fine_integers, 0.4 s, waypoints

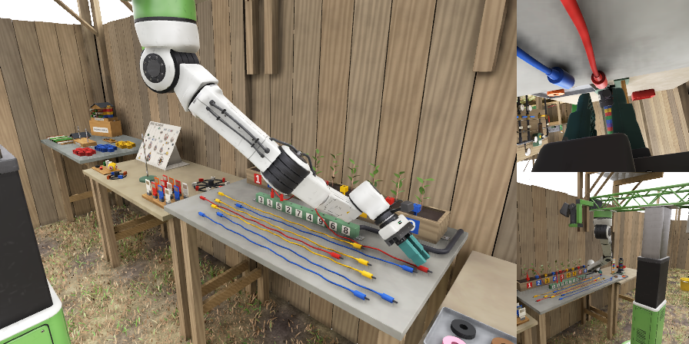R 759 -504 37, -1 -79 -62, 100 -1 0, 20. Base. Camera -93 -712 538, 68 67 -30, 70 -72 -2
75886,-50426,3725,16952,16715,-8249,2047,0,0,0

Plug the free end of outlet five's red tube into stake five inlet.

75914,-50414,1995,17011,16588,-8180,2047,7,-6,-4
